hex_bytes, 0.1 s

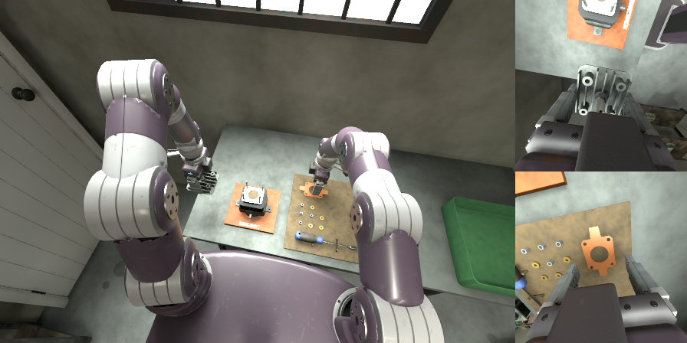R 241 844 498, 1 100 0, 21 0 98, 84. L -188 697 426, 0 100 -1, -21 -1 -98, 80. Base. Camera 1721, 0 84 55, 100 0 0

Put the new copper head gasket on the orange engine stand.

7FD7F38338008008001AD800800800800800800410800800800
